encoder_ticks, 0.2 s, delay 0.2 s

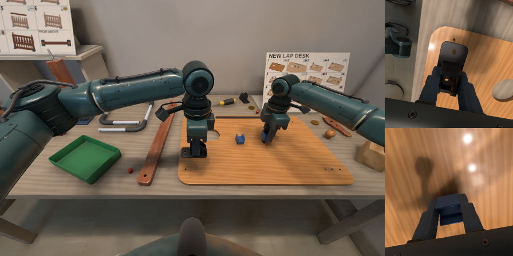R joints 80 42 -80 72 80 -93 120, 556 -301 50, -2 -5 -100, -100 1 2, 31. L joints 90 13 -83 94 91 -97 -9, 421 -11 127, -2 0 -100, 100 0 -2, 25. Torso joints 262. Base. Head 0 40. Camera 114 0 460, 77 0 -64, 0 -100 0
2958,2527,1134,2871,2962,991,3414,31,3070,2199,1103,3117,3086,946,1946,25,262,0,0,2048,2048,2504

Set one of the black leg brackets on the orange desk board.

2940,2537,1145,2871,2974,1016,3397,0,3070,2199,1103,3117,3086,947,1946,0,262,0,0,2048,2048,2504
